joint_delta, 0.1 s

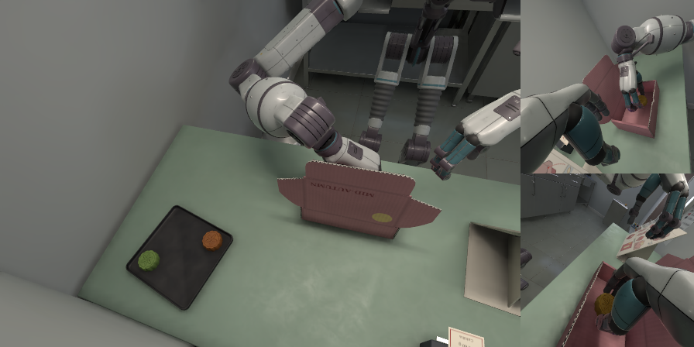R joints 79 43 -40 108 92 -88 -38, 649 -133 956, -1 0 -100, 0 100 0, 46, tips 22 23 153, 30 89 154, 6 90 155. L joints 104 52 -61 127 72 -70 29, 632 60 1091, 9 -10 -99, -70 70 -14, 70, tips 21 -13 153, 30 -103 154, 6 -103 154. Torso joints 413. Base. Camera 1103 -133 1654, -49 -30 -82, -33 93 -14

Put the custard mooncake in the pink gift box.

R480501495497486515484485t501510499i500494499m500496499 L500500500500500500500501t500500500i500500500m500500500 B500500500
